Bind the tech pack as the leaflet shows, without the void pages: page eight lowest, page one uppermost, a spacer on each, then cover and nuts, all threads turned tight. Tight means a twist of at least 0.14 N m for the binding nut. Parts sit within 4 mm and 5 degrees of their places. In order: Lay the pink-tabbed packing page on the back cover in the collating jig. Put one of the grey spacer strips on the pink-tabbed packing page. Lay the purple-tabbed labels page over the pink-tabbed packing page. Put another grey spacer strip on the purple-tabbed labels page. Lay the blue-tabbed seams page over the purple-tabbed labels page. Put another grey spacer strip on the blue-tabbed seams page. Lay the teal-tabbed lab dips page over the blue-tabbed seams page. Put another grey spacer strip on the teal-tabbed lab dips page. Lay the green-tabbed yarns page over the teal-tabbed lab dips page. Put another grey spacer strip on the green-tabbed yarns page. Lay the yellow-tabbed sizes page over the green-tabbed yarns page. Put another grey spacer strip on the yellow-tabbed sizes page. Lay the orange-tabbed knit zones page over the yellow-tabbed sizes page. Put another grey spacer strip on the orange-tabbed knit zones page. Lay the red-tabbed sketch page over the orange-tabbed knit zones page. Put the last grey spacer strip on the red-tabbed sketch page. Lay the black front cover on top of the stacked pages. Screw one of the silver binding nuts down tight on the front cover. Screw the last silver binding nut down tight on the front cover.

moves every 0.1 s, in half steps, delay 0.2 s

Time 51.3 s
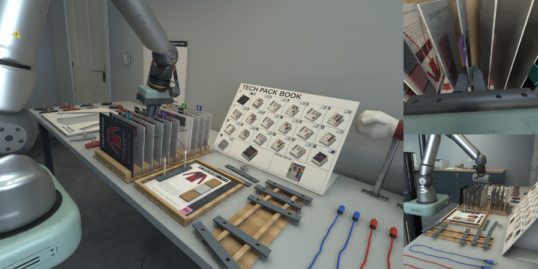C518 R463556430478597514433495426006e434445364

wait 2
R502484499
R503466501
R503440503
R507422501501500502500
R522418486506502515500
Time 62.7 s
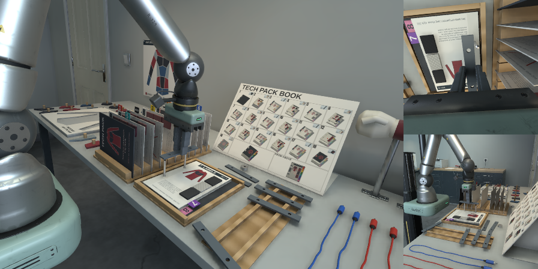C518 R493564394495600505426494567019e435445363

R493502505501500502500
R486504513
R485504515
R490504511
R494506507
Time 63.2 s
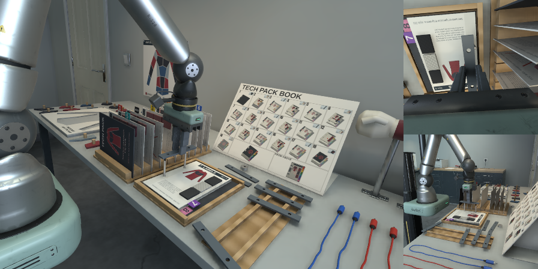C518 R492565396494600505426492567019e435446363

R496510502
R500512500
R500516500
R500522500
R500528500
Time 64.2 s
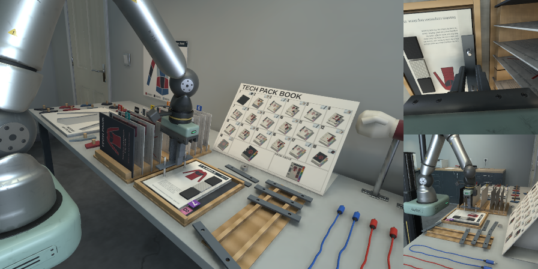C518 R490575398494600505426492567019e439449371

R499516498e506508513
R500506500e502502506
Re501500502
hold
hold
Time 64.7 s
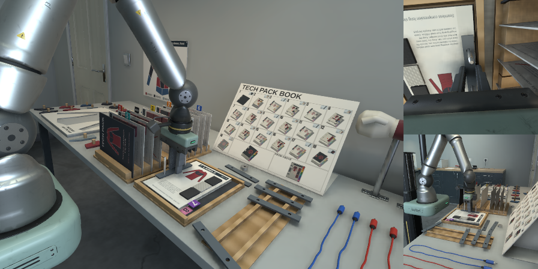C518 R490581398494600505426492567019e442451375

R500500500500500500510
R500500500500500500506
hold
hold
hold
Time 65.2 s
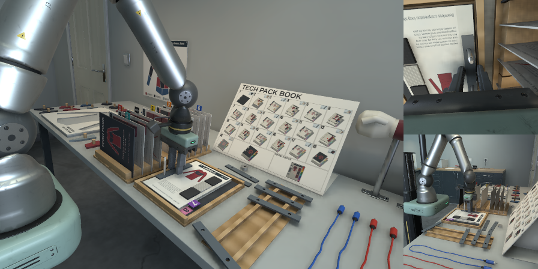C518 R490581398494600505426492567025e442451375

hold
R501482497
R503458497
R503432497
R506416499502498499497
R515408515504484498497
R522412536504468498500
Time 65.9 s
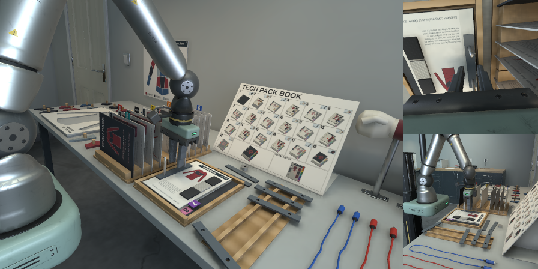C518 R491573397494600505426492567025e438448369

R528418560506456498500
R528424575508446499497
R525434589510436498500
R522442602513432499500
R512456610513430499500
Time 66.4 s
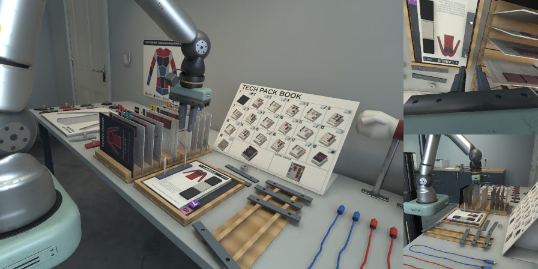C518 R497549409494599509409491540019e434445362

R505468618513430499500e526528561
R498482623513430501500
R493492621513430501500
R492500612513434501500
R488506603512440502500
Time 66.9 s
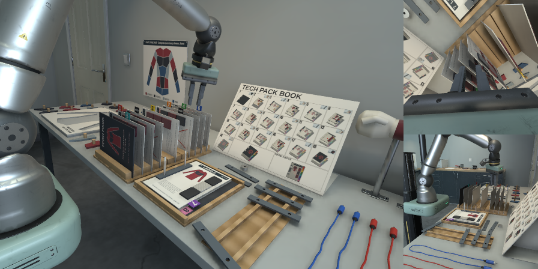C518 R499538439487598514404491474019e441452376

R490512587510450502500
R492512567509462501500
R494508537504480500500
R498502510503494501500
hold
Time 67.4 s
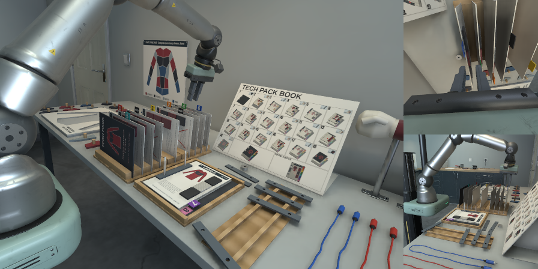C518 R497539465478597514431494428019e451464391

hold
R498516501
R497532499
R499548498
R499558498
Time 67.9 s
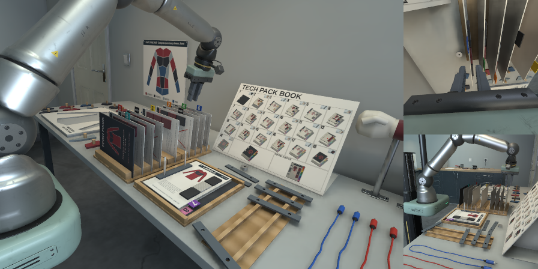C518 R496541466477596514433495426019e451465392

R499556498
R497544499e498510512
R499528498
R499516498
R502506499
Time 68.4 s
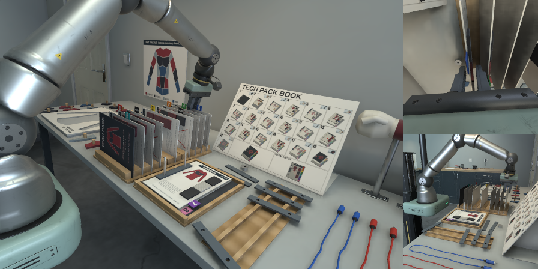C518 R496554466477596514433495426019e453467394

R500502500
hold
R500500500500500500481
hold
hold
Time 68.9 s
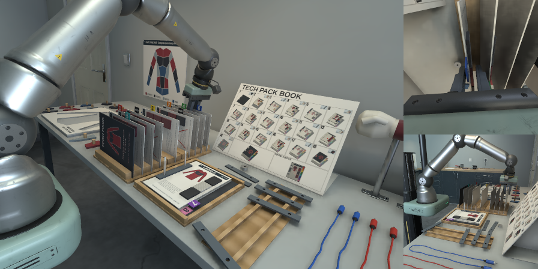C518 R496556466477596514433495426019e453468395

hold
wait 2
R501484502
R501464502
R503438501
R506422499502502499500
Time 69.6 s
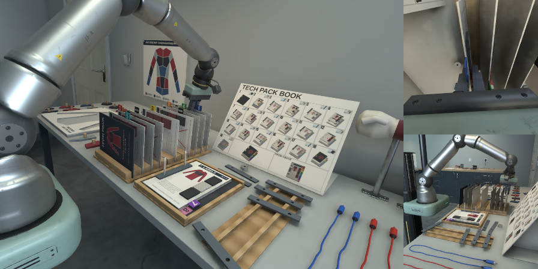C518 R496555466477596514433494426006e453468395

R521426489503512501500
R536442473503522503500
R552458458507530506500
R558470447509536507500
R564482436509542511500
